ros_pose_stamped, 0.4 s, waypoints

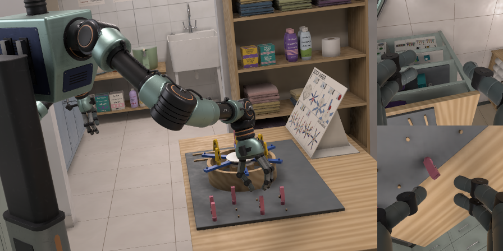R 313 -571 112, -12 -28 -95, 13 -95 27, 32, tips 0 -25 145, 12 24 147, -12 24 146. L 417 277 175, 25 0 -97, 79 58 20, 54, tips 0 36 145, 12 -35 147, -12 -35 146. Base. Camera -915 -1379 789, 72 62 -30, 62 -78 -12
right_pose: {position: {x: 0.3127, y: -0.5706, z: 0.1116}, orientation: {x: 0.986, y: 0.056, z: -0.071, w: 0.140}}
right_gripper: {position: 0.0315}
right_thumb: {thumb_x: 0.0000, thumb_y: -0.0246, thumb_z: 0.1452}
right_index: {index_x: 0.0115, index_y: 0.0240, index_z: 0.1467}
right_middle: {middle_x: -0.0115, middle_y: 0.0239, middle_z: 0.1465}
left_pose: {position: {x: 0.4169, y: 0.2769, z: 0.1753}, orientation: {x: 0.457, y: 0.881, z: 0.056, w: 0.112}}
left_gripper: {position: 0.0544}
left_thumb: {thumb_x: 0.0000, thumb_y: 0.0362, thumb_z: 0.1450}
left_index: {index_x: 0.0115, index_y: -0.0352, index_z: 0.1465}
left_middle: {middle_x: -0.0115, middle_y: -0.0354, middle_z: 0.1463}
base: {forward: 0.0000, left: 0.0000, turn_left: 0.000}

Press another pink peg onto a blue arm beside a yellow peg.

right_pose: {position: {x: 0.3113, y: -0.5734, z: 0.1008}, orientation: {x: 0.986, y: 0.057, z: -0.071, w: 0.140}}
right_gripper: {position: 0.0308}
right_thumb: {thumb_x: 0.0000, thumb_y: -0.0238, thumb_z: 0.1450}
right_index: {index_x: 0.0115, index_y: 0.0238, index_z: 0.1466}
right_middle: {middle_x: -0.0115, middle_y: 0.0240, middle_z: 0.1464}
left_pose: {position: {x: 0.4174, y: 0.2774, z: 0.1750}, orientation: {x: 0.457, y: 0.881, z: 0.056, w: 0.112}}
left_gripper: {position: 0.0541}
left_thumb: {thumb_x: 0.0000, thumb_y: 0.0360, thumb_z: 0.1451}
left_index: {index_x: 0.0115, index_y: -0.0356, index_z: 0.1462}
left_middle: {middle_x: -0.0115, middle_y: -0.0358, middle_z: 0.1459}
base: {forward: 0.0004, left: -0.0003, turn_left: 0.000}
